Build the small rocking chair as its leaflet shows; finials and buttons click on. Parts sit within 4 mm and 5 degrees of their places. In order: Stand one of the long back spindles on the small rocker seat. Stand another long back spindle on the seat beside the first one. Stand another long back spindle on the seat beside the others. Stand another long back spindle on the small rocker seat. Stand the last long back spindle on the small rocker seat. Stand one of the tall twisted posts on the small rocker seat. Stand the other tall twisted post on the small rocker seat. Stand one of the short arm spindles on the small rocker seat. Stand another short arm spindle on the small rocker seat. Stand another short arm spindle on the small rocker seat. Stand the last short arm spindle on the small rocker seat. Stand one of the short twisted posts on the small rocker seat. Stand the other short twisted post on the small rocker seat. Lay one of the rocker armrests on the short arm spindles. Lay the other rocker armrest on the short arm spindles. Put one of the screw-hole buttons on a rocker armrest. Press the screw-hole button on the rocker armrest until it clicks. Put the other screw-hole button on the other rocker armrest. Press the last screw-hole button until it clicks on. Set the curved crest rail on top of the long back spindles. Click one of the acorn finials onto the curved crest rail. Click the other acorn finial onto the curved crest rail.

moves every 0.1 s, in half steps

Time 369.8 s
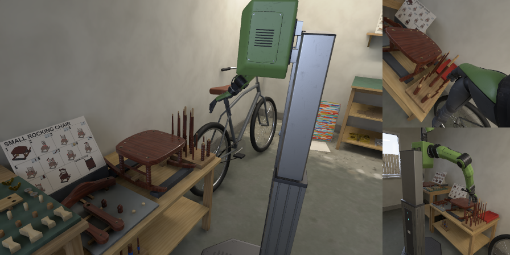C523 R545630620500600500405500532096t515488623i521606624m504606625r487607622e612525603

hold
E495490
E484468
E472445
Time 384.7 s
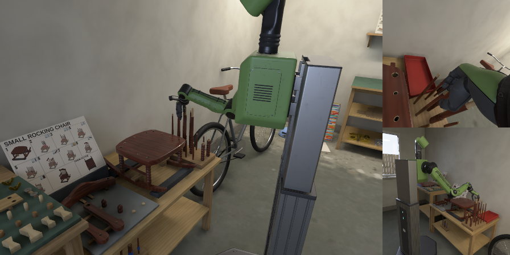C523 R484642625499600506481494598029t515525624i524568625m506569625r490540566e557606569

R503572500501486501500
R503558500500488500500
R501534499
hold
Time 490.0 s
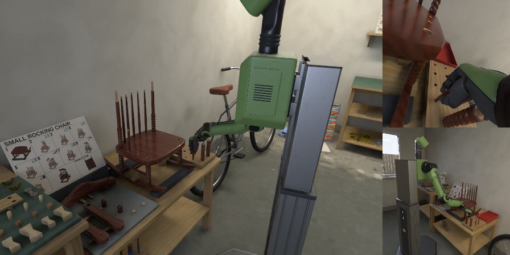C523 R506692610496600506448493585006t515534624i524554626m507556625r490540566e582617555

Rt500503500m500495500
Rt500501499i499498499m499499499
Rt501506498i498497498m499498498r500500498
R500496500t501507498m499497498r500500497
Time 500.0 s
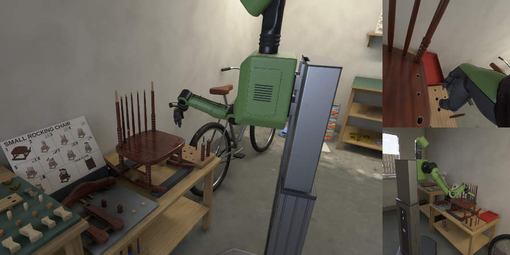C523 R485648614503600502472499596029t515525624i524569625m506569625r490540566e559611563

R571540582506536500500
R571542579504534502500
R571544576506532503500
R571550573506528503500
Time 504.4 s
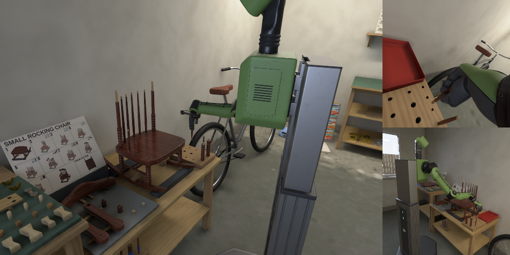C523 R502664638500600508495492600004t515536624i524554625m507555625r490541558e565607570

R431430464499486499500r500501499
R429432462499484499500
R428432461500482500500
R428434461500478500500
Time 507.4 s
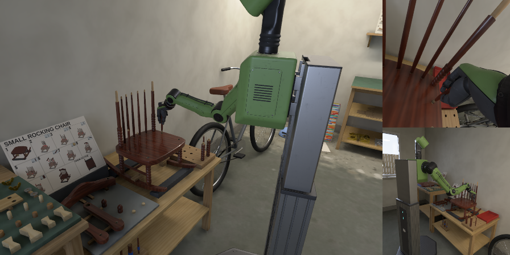C523 R458645614496600506446493584004t515536624i524554625m507555625r490542557e540608560

hold
hold
R497514500500496497500
R496526501500494494500
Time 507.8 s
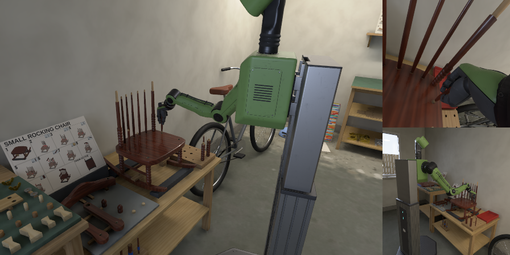C523 R458647614497600506445493583004t515536624i524554625m507555625r490542557e540608559

R496526501499496496500
R496516501499498496500
R500508500
hold
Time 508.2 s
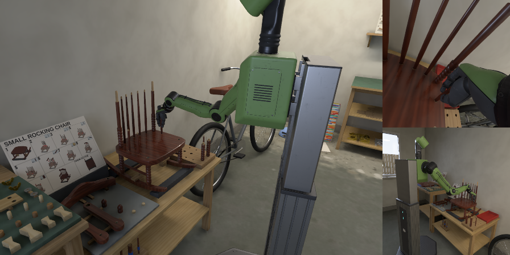C523 R457651614500600505443496582004t515536624i524554625m507555625r490542557e538607559

hold
hold
Rt501506498i499497499m499497499
Rt500502500i500499500m500499500
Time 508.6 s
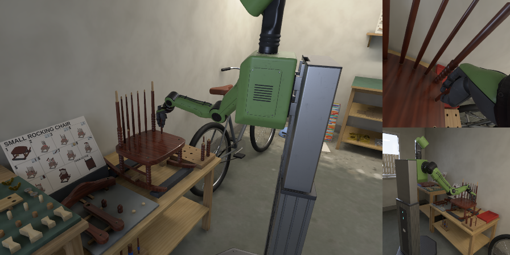C523 R457651614500600505443496582004t515536624i524554625m507555625r490542557e538607559

Rt500499500i500501500m500501500
Rt500498500i500502500m501502500
Rt500497500i500504500m500504500
Rt500496500i500504500m500505500
R499500499t500491500i500511500m500510500r500499504
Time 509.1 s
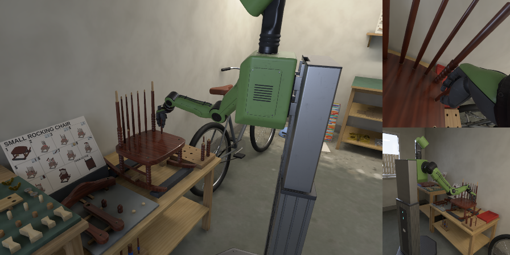C523 R457651614500600505443496582010t515533624i524557626m507558625r490542557e538607559

Rt500494500m500508500r500498506
Rr500498506
Ri499502500r500499505
hold
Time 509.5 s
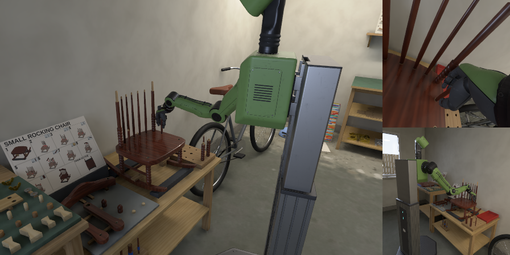C523 R457651614500600505443496582026t515527624i524567626m507567625r490540563e538607559

Rr500500502
hold
Rr500500501
hold
R500494500
R500470500500502500500
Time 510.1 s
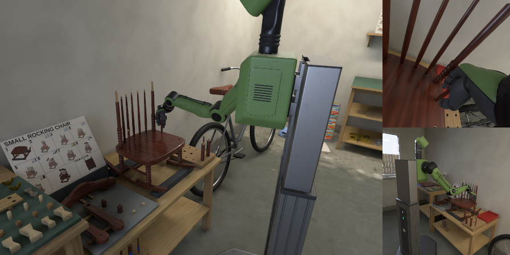C523 R457650614500600505443496582026t515526624i523567626m507567625r490540566e538607559

R500440500500506500500t500498500i500501500m500502500
R500418500500508500500
R506410503500510500500
R529426511500518500500
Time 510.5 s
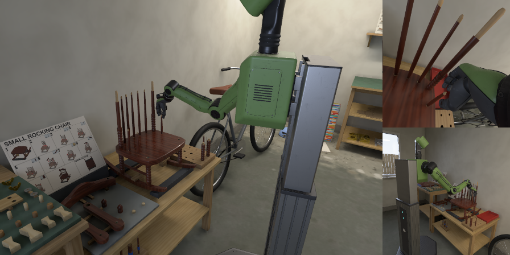C523 R457635614499600505447495585029t515525624i523568626m507569625r490540566e537605562

R554448520499528501500
R574488527497536500500
R580518530497538500500
R584540531499536499500
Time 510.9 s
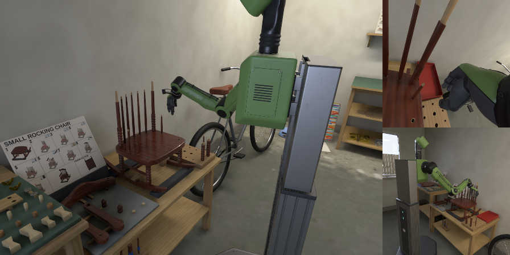C523 R474631620500600503472497596029t515525624i524568626m507569625r490540566e545604567

R587548531499536499500
R588554530500538500500
R587556531501536499500
R587560531501534499500
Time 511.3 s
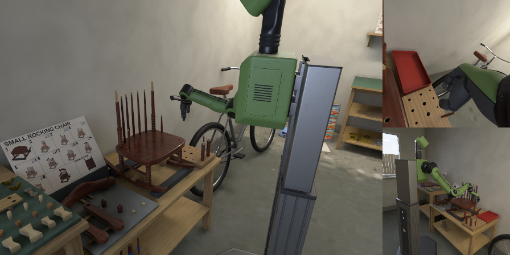C523 R492643627501600504499496600029t515525624i524568626m507569625r490540566e558606570

R585562530501534499500
R585564527501532499500
R584564526504530499500
R583568524503526500500
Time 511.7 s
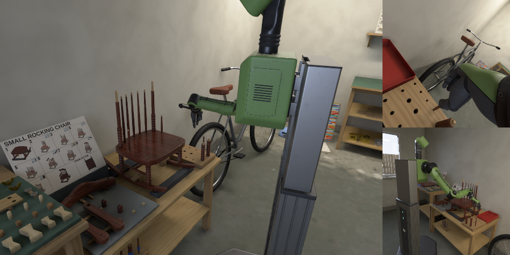C523 R510658633503600505522495597029t515524624i524568626m507569625r490540566e569606571

R578572523503518500500
R564572519504504502500
R549570514504488502500
R528564507501474501500
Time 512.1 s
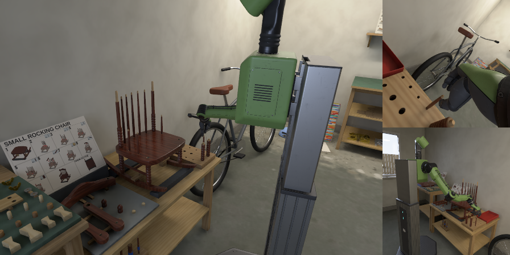C523 R523673637502600507521493597029t515524624i523568626m507569625r490540566e577607569

R510556502500466500500
R500554500500464500500
R500556500500464500500
R500556497500466500500
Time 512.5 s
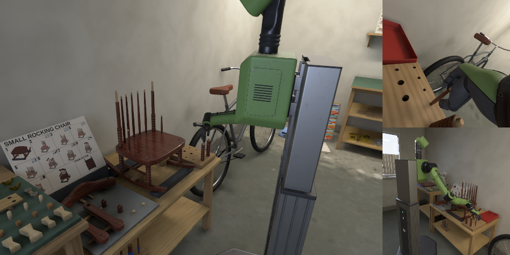C523 R523686637500600507495493600029t515524624i523568626m507569625r490540566e579609567

R500548497501472501500
R500528500501484501500
hold
hold
hold
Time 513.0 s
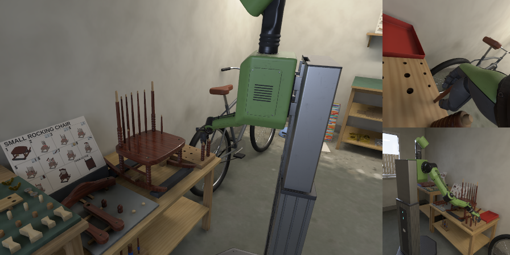C523 R523691636499600507485493599029t515524624i523568626m507569625r490540566e578610565

Rt500504500i500495500m500495500
Rt500505500i500494500
Rt500505500i500494500m500494500
Rt500504500i500494500m500494500
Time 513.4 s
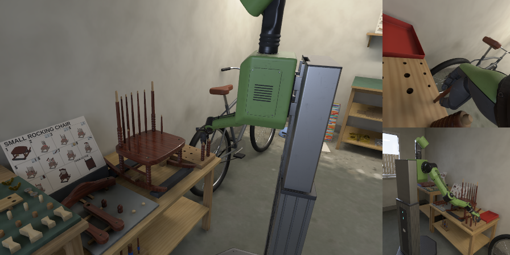C523 R523691636499600507485493599018t515529624i524562626m507563626r490540566e578610565

Rt500504500i500494500m500494500
Rt500504500i500494500m500494500
Rt500504500i500494500m500494500
Rt500504500i500494500m500494500
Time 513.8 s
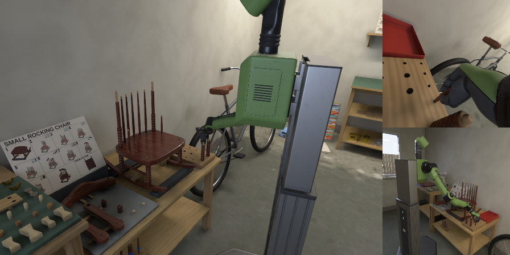C523 R523691636499600507485493599007t515534624i524555626m507556626r490540566e578610565

Rt500504500i500495499m500494499
Rt500503499i500498499m499498499
Rt501508497i499497498m499498498r500501498
Rt501509497m499497498r500500497
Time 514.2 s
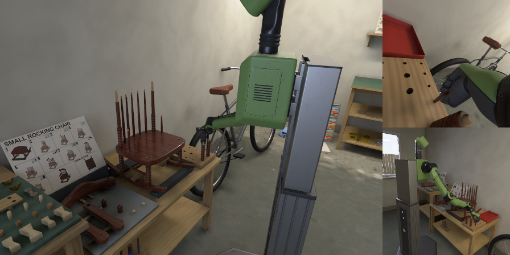C523 R523691636499600507485493599003t515535624i524553625m506554625r490540565e578610565

R500496500500502500500t501509498i499496499m500496498r500500497
R500476500500512500500i499495499r500500497
R500452500500524500500t500507498r500500497
R496440498500532500500m500495498r500500497
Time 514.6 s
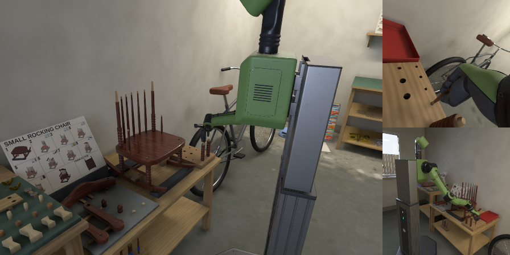C523 R523684637499600507497493600003t515536624i524553626m506554625r490540561e579609566

R489436494501532499500
R472428485501522499500r500501497
R456422476501512499500
R442420467499502499500
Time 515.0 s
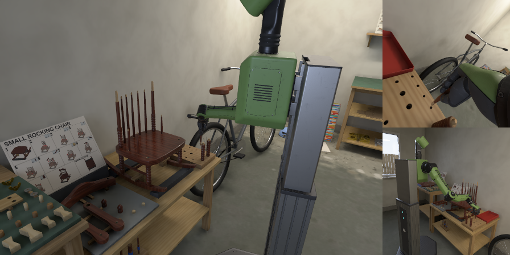C523 R518670634500600508511492599003t515535624i524552626m507554625r490541558e578608569

R436424464499494499500m499496498r500501499
R433428461499486499500
R433430461500482500500
R432430459500478500500
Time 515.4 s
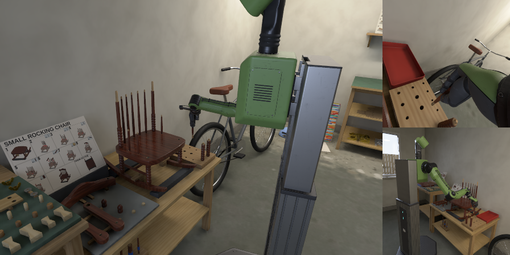C523 R504654626500600507503493600002t515536624i524552626m506554625r490542557e573608569

R431432458500476500500
R429434456500474500500
R428436455500472500500
R425440452500468500500
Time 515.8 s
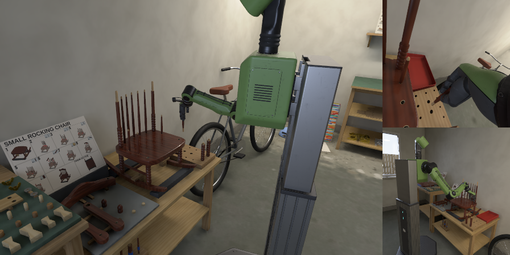C523 R489639617499600507483493598002t515536624i524552626m506554625r490542557e564609567

R424450453500466500500
R428476455500466500500
R433502461500468500500
R454524474500476500500
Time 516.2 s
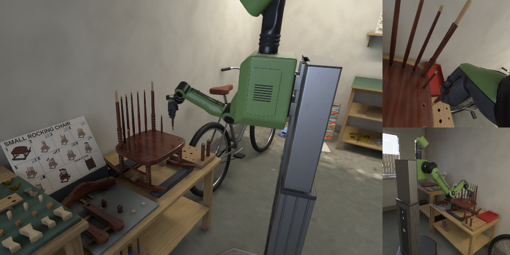C523 R474634607497600506459493591002t515536624i524552626m506554625r490542557e554611562

R476534486500484500500
R492526494
R497510497
hold
hold
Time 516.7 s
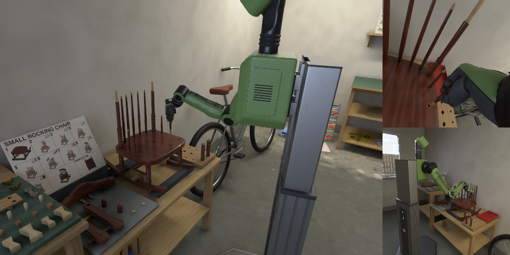C523 R471638606497600506452493588002t515536624i524552626m506554625r490542557e553612560

R497514500500498500500
R496526498500494500500
R497520497
hold
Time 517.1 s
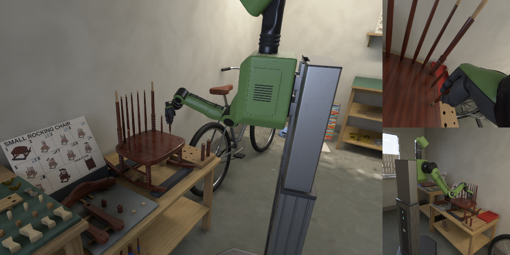C523 R470642605497600506450493586002t515536624i524552626m506554625r490542557e553613559

hold
R499502499
R500506500
R500510500500498500500
R500512500
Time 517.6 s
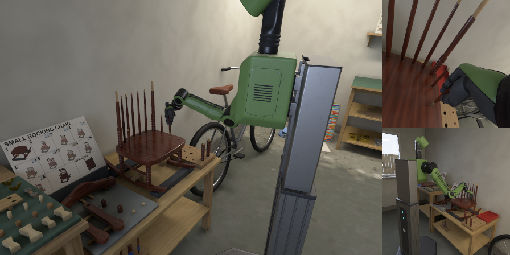C523 R470643605497600506450493586002t515536624i524552626m506554625r490542557e553613559

R501508499
hold
R499500499
hold
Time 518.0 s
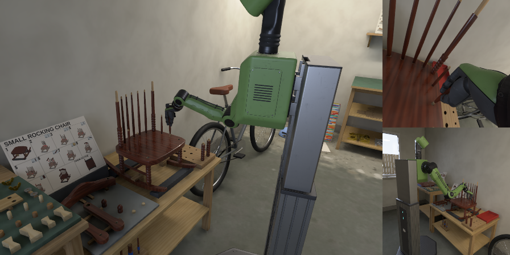C523 R470644605497600506449493586002t515536624i524552626m506554625r490542557e554613558

R500502500t501508498i498495498r500501499
R503514503498504504500
R506526503497506506500
R506524503497506506500
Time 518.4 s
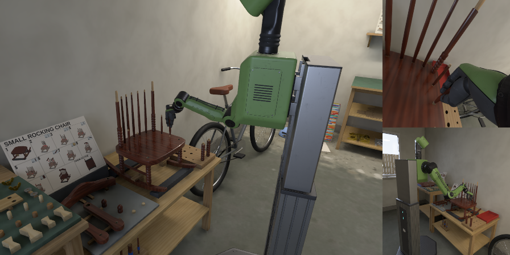C523 R470646606495600505451493587002t515536624i523552626m506554625r490543556e555614558

R504518502498504504500
hold
R500502500
hold
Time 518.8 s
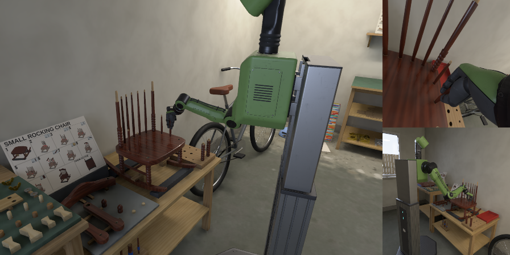C523 R471649606493600504453493588002t515536624i523552626m506554625r490543556e556614558

hold
Rt500504499i500498499m500498499
Rt500499500i500499500m500499500
Rt500498500i500501500m500502500
Rt500497500i500503500m500503500
Rt500497500i500505500m500505500
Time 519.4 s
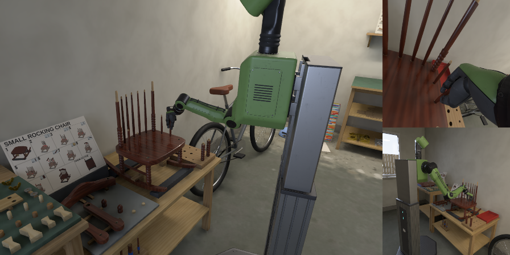C523 R471649606493600504453493588006t515533625i524553626m506555625r490543556e556614558

Rt500493500i500512500m500510500r500499502
Rt500491500i500514500m500512500r500499505
Rt500494500r500499505
Rr500499506
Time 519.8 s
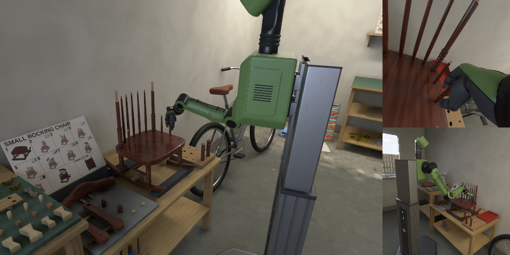C523 R471649606493600504453493588029t515525625i524568626m506568625r490542561e556614558

Rr500499505
Rr500499504
hold
hold
hold
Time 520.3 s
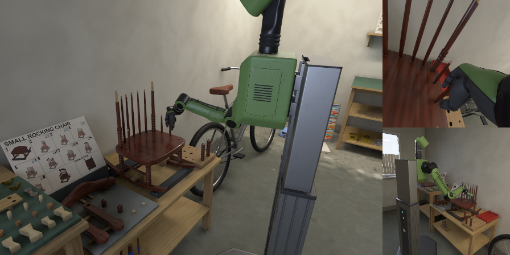C523 R471649606493600504453493588030t515524625i524569626m506569625r490541566e556614558

R499468499500506500500
R500434500500510500500t500497500i500503500m500504500
R504412499500514500500t500494500i500507500m500507500
R516414499500516500500
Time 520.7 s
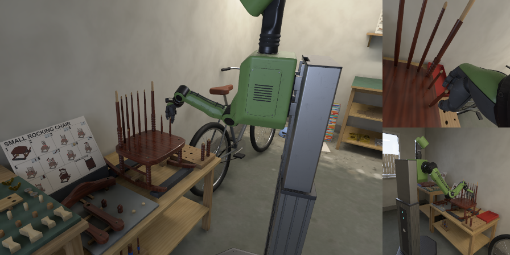C523 R472635606493600505460493592038t515521625i524574626m506574625r490541566e554612560

R549454503501520499500
R583506504503522497500
R597546505503520497500
R595562505503516497500
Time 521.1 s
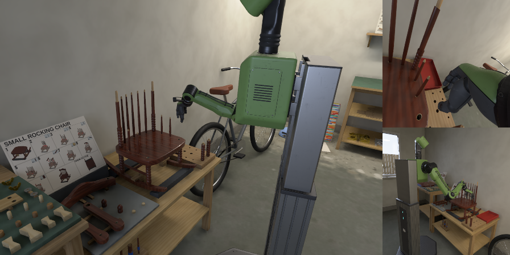C523 R489638607495600508474491596042t515519625i524576626m506576625r490541566e566611564

R589572505502514496500
R585574506502510496500
R583576504500506497500
R583578504500504497500
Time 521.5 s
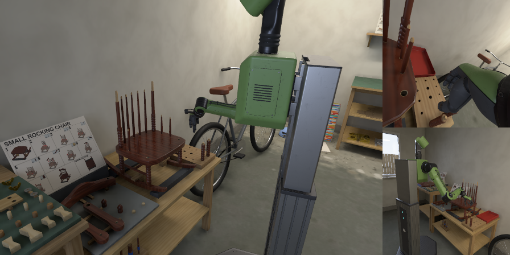C523 R507654608497600509480491598042t515519625i524576626m506576625r490541566e585609565

R579582506499500499500
R571584505499492499500
R551582502497482497500
R531576501497472500500
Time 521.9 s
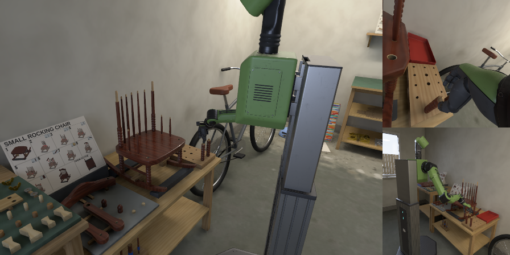C523 R520671609498600507472493596042t515518625i524576626m506576625r490541566e598606564

R514576500499468501500
R504574499500468500500
R499568499500472500500
R500556500500480500500
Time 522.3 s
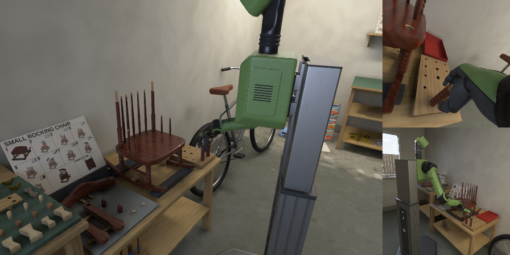C523 R521685609497600506453493588042t515518625i524576626m506576625r490541566e598610559

R500532500500490500500
hold
hold
hold
Rt500507500i500494500m500495500
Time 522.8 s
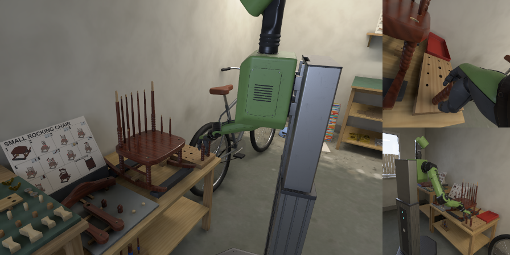C523 R521689609497600506449493586042t515519625i524576626m506576625r490541566e597611558

hold
Ri500494500m500495500
Rt500505500i500494500m500495500
Rt500505500i500494500m500495500
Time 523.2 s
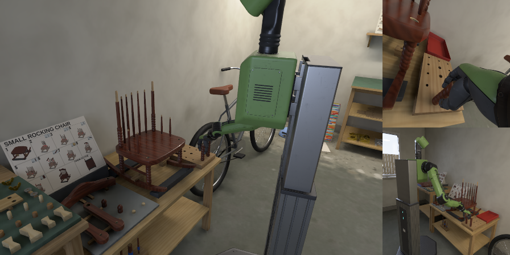C523 R521689609497600506449493586028t515526625i524569626m506570625r490541566e597611558

Rt500505500i500494500m500495500
Rt500505500i500494500m500495500
Rt500505500i500494500m500495500
Rt500503499i500498499m500499499
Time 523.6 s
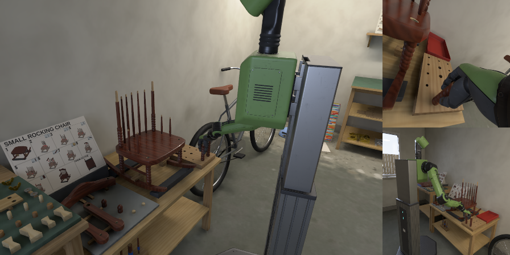C523 R521689609497600506449493586019t515529625i524562626m506564626r490541566e597611558

Rt501508497i499497498m500498498r500500499
R501488501500504500500t501509497r500500497
R499462501500510500500i499496499m500496499
R496438498500518500500i499495499r500500497
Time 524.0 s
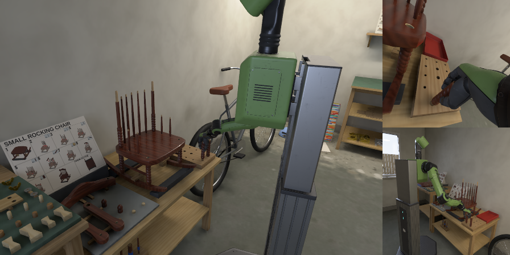C523 R521684609497600506454493588018t515531624i524563625m506565625r490541563e598610559

R495428491500522500500r500500497
R487426477500518500500
R470424457r500500497
R458426441500498500500
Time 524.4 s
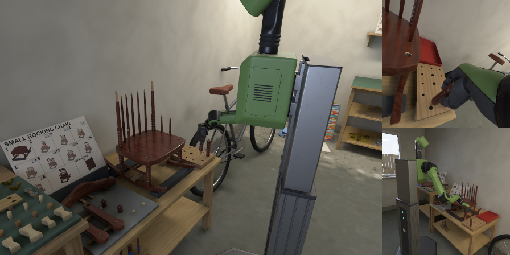C523 R518670604497600507463493593018t515531624i524562626m506565625r490541560e600606563

R453432432501488499500
R452438428499482499500r500501499
R450442426500478500500
R446444425500474500500
